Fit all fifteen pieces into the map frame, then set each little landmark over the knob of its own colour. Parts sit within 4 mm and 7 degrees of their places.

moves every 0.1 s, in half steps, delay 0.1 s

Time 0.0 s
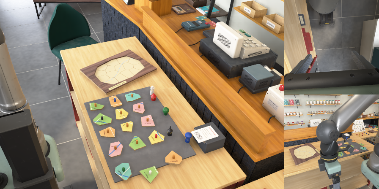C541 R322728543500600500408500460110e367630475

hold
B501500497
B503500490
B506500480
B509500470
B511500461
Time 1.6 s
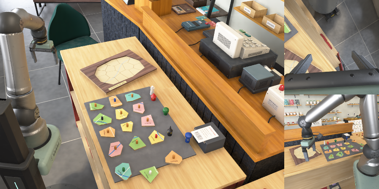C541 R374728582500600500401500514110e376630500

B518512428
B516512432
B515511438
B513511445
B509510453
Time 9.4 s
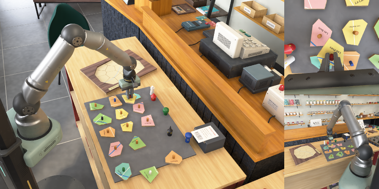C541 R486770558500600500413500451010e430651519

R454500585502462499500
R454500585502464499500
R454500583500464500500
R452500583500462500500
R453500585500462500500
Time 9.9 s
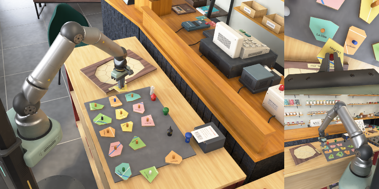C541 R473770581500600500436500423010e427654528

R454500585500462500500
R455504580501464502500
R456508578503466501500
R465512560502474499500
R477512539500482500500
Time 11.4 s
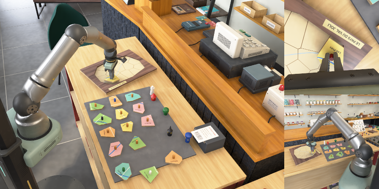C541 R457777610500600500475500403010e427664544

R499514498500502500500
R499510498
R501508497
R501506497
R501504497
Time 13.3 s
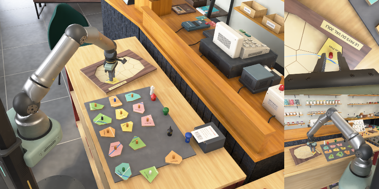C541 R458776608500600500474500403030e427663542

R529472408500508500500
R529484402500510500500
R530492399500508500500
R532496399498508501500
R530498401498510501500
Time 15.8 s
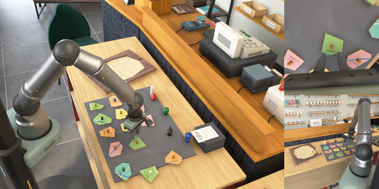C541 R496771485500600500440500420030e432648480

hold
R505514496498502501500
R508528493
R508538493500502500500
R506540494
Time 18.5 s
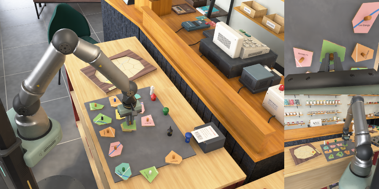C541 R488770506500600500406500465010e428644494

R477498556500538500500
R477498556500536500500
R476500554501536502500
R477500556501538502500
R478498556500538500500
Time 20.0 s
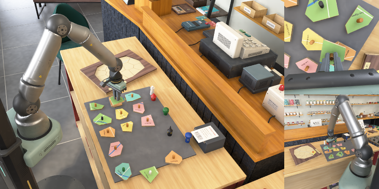C541 R468769553500600500427500568010e415643524

R477500556500538500500
R478498556500538500500
R478498556500538500500
R477498556500538500500
R477500556500538500500
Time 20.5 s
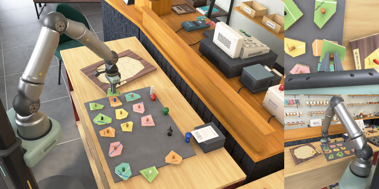C541 R462769569500600500456500590010e409645534

R477500556502536499500
R478500554502536499500
R477498556500538500500
R477500556500538500500e471518539
R477500556500538500500
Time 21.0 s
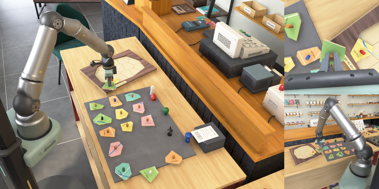C541 R456769584500600500491500600010e403649543

R477500556500538500500
R478498556500538500500
R478498556500538500500
R477500556502536499500
R476502554502536499500
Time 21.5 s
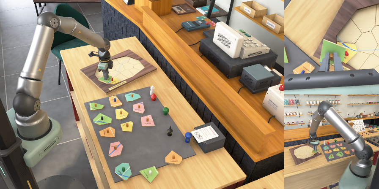C541 R449768600500600500528500596010e395654553

R476500554500538500500
R478504556500538500500
R480510553500534500500
R485516539500526500500
R489520525502516499500
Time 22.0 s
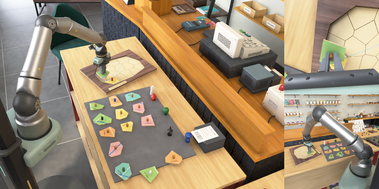C541 R443770615500600500558500581010e389661561

R493514511502508499500
R499504503500502500500
hold
hold
R501512502
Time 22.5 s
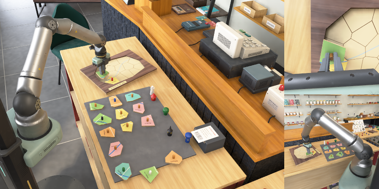C541 R442772617500600500563500578010e388664564

R503522501
R503524501
R500520500
R500516500
R500512500
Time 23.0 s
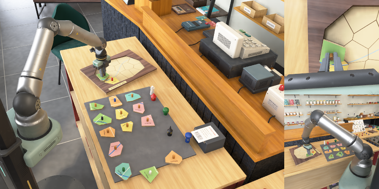C541 R443778617500600500563500578010e390666565

R499510498
R501508496
R501506496
R499504498
hold
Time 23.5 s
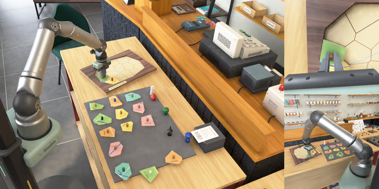C541 R443780616500600500563500578010e390667566

R500502500
hold
hold
R500500500500500500520
hold
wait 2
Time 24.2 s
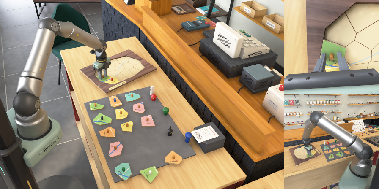C541 R443780616500600500563500578030e390667566

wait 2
R503478495
R510456486
R528452457
R546460430
R556474414
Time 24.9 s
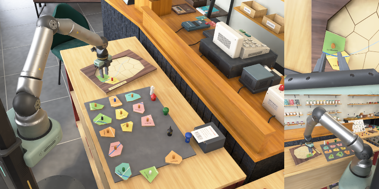C541 R447772610501600500563499578030e390662562

R558486409
R560494408
R560498406
R558500407
R558498409
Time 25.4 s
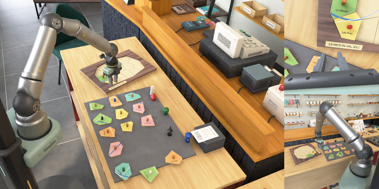C541 R463769584500600500563500578030e400654551

R560498408
R560498408
R560498408
R558498407
R558498407
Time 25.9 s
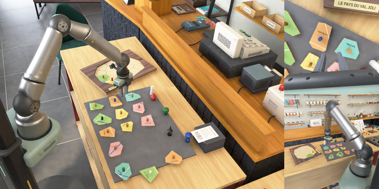C541 R480769559500600500563500578030e411652542

R560498408
R560500408
R558500409
R560498408
R560498408
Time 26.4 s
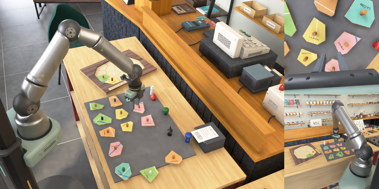C541 R496768533500600500563500578030e424653532

R560498408e546520468
R558498409
R558500409
R560498406
R560498408
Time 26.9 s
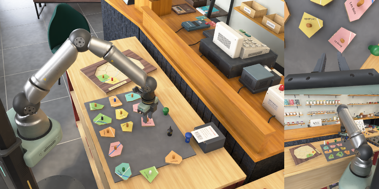C541 R513768507500600500563500578030e437658521

R558500409
R560500406
R560498406
R560498408
R558500409
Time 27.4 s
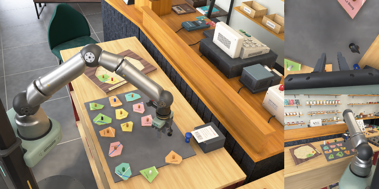C541 R529767481500600500563500578030e450668507

R559504411500498500500
R554510417
R541518438
R525520462
R511512484
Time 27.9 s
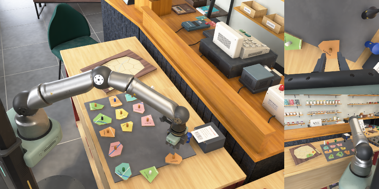C541 R543770460499600500562500579030e461685490

hold
R500500500
hold
R500502500
R497514503
R493528504
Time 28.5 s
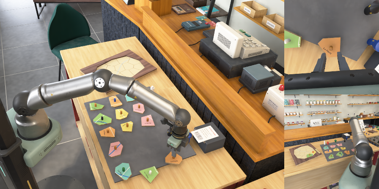C541 R544771459500600500562500579030e462687488

R491538505
R491540505
R495532504
R498520501
hold
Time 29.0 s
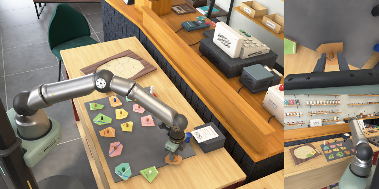C541 R542780460500600500562500579030e463689490

R500502500
R500500500500498500470
hold
R500500500
hold
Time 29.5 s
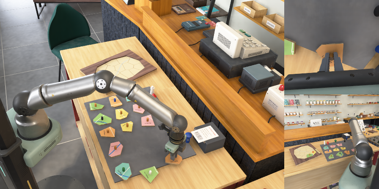C541 R542781460500600500561500579010e463690490

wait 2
R496480506
R491458516
R475448540500496500500
R460456564500494500500
R451472582500492500500e462436563
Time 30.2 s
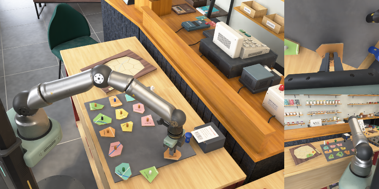C541 R539774464500600500560500580010e460682493

R447488587500490500500
R445496588499492503500
R443498589499492503500
R446498590500490500500
R446498590500490500500
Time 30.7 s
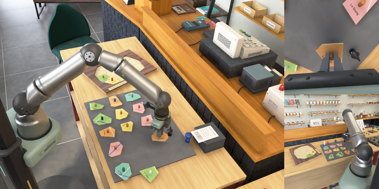C541 R524770488500600500554500584010e448667510

R446498590501492502500
R446498590501492502500
R445498588500492500500
R445498588500490500500
R446498590501490502500
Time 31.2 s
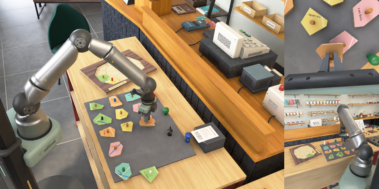C541 R509770513500600500546500589010e436658521

R446500590501492502500
R446498590500492500500
R444498590500490500500
R446498590500490500500
R445500588500492500500
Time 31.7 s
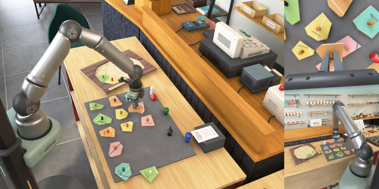C541 R494769538500600500538500592010e424653531

R445500588500492500500
R446498590500490500500
R446498590501490502500
R446498590501492502500
R446498590500492500500
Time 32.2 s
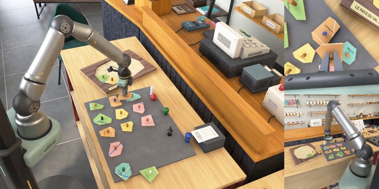C541 R478769563500600500530500595010e414652540

R444498590500490500500
R445498588500490500500
R447500587502492499500
R446500590502492499500e463516535
R444498590500490500500
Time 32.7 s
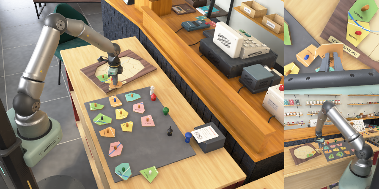C541 R463769588500600500522500598010e404654549

R444498590500490500500
R446500590500492500500
R446500590500492500500
R445500588500490500500
R448502585502490499500
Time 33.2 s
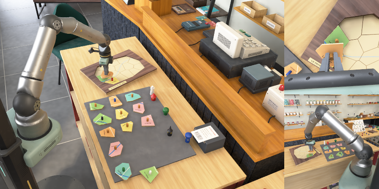C541 R448768613500600499513501599010e395660559

R451508580503492501500
R465518558
R480522534500498500500
R492514515
R497504505
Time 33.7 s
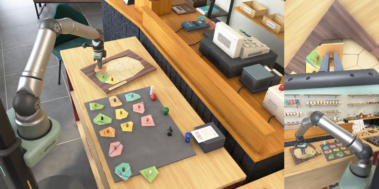C541 R436772631500600500507500600010e391669567

hold
hold
R500512500
R500524500
R500526500
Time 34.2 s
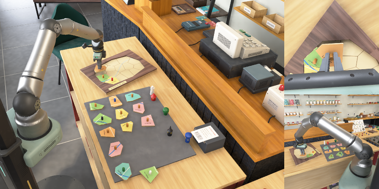C541 R436773632500600500507500600010e391670567

R500520500
R500514500
R500512500
R499510496
R497510497
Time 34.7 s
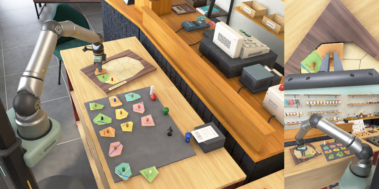C541 R436778632500600500507500600010e392672569

R497506499
R497504499
R500502500
hold
R500500500
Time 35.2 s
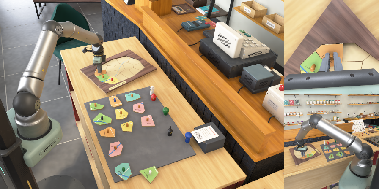C541 R436780631500600500507500600010e392673569

hold
R500500500500498500520
hold
R500500500500500500500
hold
hold
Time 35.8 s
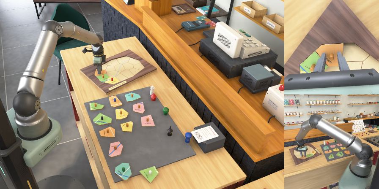C541 R436780631500600500507500600030e392673569

hold
R503478497
R509456489
R527450461
R547458434
R560472419
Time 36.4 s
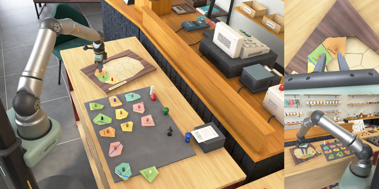C541 R440772625500600500507500600030e392667565

R562486414500498500500
R564494413
R564496413
R561498412498498501500
R561498412
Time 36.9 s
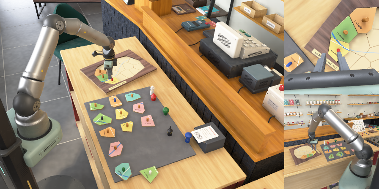C541 R457768601500600500505500600030e401657554

R564498413
R564498413
R562498414500498500500
R561498412
R563498411
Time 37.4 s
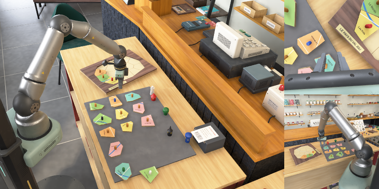C541 R475768577500600500504500600030e411654544

R564498413
R562498414500498500500e535502472
R562498414
R562498414
R564498413
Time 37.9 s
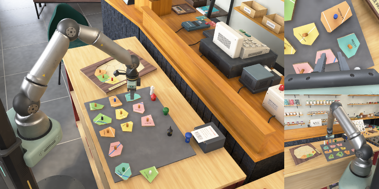C541 R492767553499600500503500600030e422654535

R563500411499498498500
R562500414
R561504417
R558508422
R542516442500498500500
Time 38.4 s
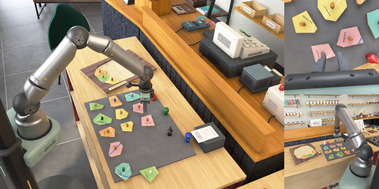C541 R510768529500600500502500600030e434657525

R524520465
R511514484
hold
hold
hold
R496512499
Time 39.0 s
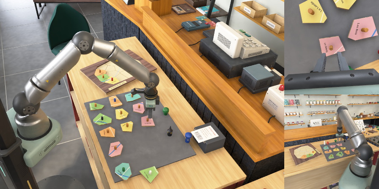C541 R514771522500600500501500600030e440661521

R489526499
R489538499
R489542499
R492534501
R496520501
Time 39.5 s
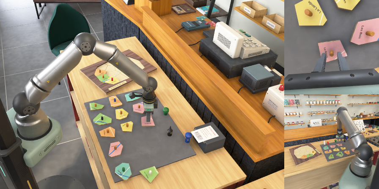C541 R512778522500600500501500600030e441663522

R498510501
hold
hold
R500500500500500500470
hold
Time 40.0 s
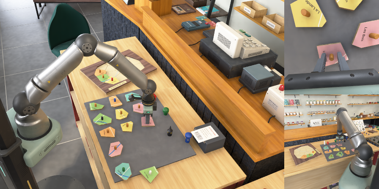C541 R512781522500600500501500600030e442664522

hold
hold
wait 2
R499480503
R496458512500498500500
R482452542500492500500
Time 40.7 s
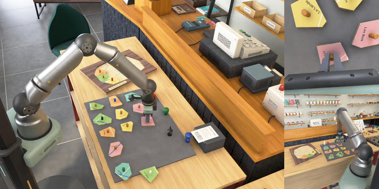C541 R512780522500600500501500600010e441664522

R471458571500488500500
R463470586500486500500
R463482590500484500500
R462492595500484500500
R460498595500484500500
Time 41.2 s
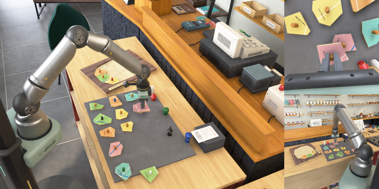C541 R504770541500600500490500599010e432657528

R462500595500484500500
R462500595500484500500
R460500595500484500500
R459500594500484500500
R462500595500484500500
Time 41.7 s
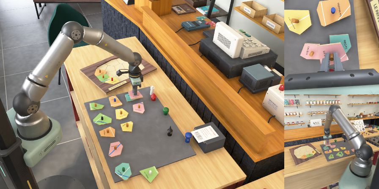C541 R493770567501600500474500597010e425658539

R462500595503484501500
R460500595503484501500
R461498593500484500500
R461500593499482498500
R460502595500484500500
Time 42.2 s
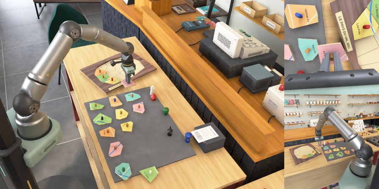C541 R482769594500600500460500592010e419663549

R461504593500484500500
R465508585502486499500
R473512564502490499500
R484512541500492500500
R492508520
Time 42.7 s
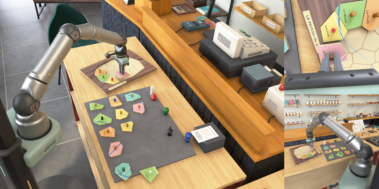C541 R472771617501600500448500585010e416672559

hold
hold
hold
R500512500
R500522500
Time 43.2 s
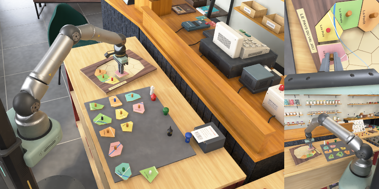C541 R471772619500600500446500584010e416673560

R500524500
R499520498
R500516500
R502512499
R501510497
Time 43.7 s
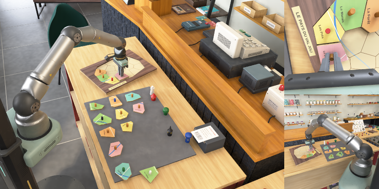C541 R471778619500600500446500584010e417676561

R499510496
R499508496
R499504498
R500502500
hold
